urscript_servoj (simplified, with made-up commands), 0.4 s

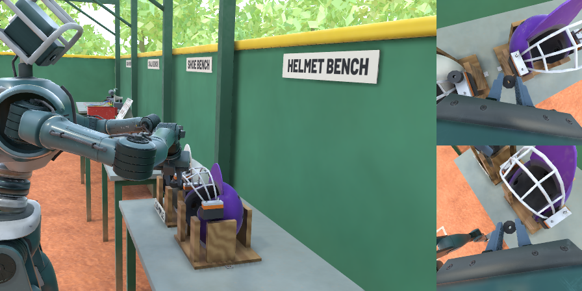R joints 76 44 -81 113 -100 58 1, 456 -52 280, 22 53 -82, 92 -39 -1, 25. L joints 54 51 -56 108 -119 66 16, 534 184 257, 48 -32 -82, -56 -83 -1, 25. Torso joints 480. Base. Camera 148 -1361 640, 32 93 -18, 95 -32 3
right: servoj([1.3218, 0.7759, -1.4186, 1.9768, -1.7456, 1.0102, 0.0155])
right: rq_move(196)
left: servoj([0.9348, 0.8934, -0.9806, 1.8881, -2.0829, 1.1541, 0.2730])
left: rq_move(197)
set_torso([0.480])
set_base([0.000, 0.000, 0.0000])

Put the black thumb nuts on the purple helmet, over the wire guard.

right: servoj([1.4096, 0.7607, -1.3285, 1.8093, -1.5176, 1.1305, -0.2255])
right: rq_move(225)
left: servoj([1.0046, 0.8386, -0.9704, 1.7060, -1.8179, 1.1535, -0.1898])
left: rq_move(225)
